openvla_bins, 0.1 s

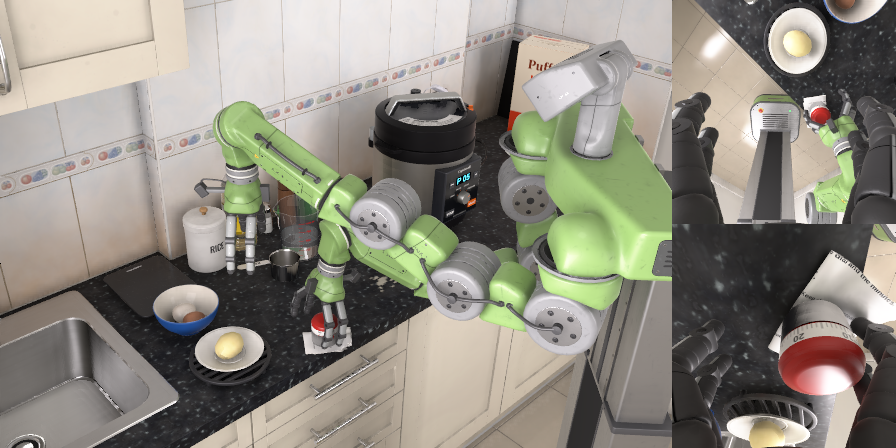R -46 233 1720, -22 87 45, 58 49 -65, 113, tips 19 -62 147, 18 67 145, -18 62 147, -18 -62 147. L -173 42 1454, 0 86 51, 6 -51 86, 126, tips 18 74 147, 18 -74 147, -18 -74 147, -18 74 147. Camera 2022, 1 -86 -51

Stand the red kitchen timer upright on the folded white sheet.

128 128 128 128 128 128 236 128 128 128 128 126 128 128 128 128 128 128 128 128 128 128 128 128 128 255 128 128 128 128 128 128 128 128 128 128 128 128
